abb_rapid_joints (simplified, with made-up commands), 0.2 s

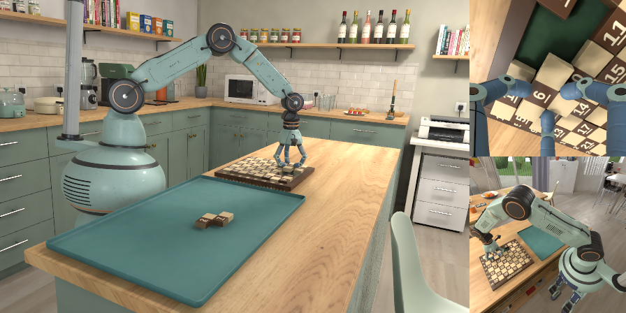R joints 51 47 81 8 46 -145, 362 -468 887, 3 -2 -100, 2 100 -2, 38, tips 0 -29 134, 21 13 133, -23 13 133. Torso joints 291. Base. Camera -940 -890 1245, 87 44 -24, 46 -89 5
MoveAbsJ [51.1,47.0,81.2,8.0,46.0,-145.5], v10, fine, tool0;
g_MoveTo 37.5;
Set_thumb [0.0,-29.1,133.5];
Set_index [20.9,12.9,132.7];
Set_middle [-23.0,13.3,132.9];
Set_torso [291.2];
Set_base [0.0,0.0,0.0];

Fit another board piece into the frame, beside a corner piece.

MoveAbsJ [51.1,47.5,81.2,8.1,45.4,-145.5], v30, fine, tool0;
g_MoveTo 22.6;
Set_thumb [0.0,-23.7,131.0];
Set_index [19.8,9.9,131.5];
Set_middle [-20.1,9.2,130.8];
Set_base [-0.1,0.0,0.0];
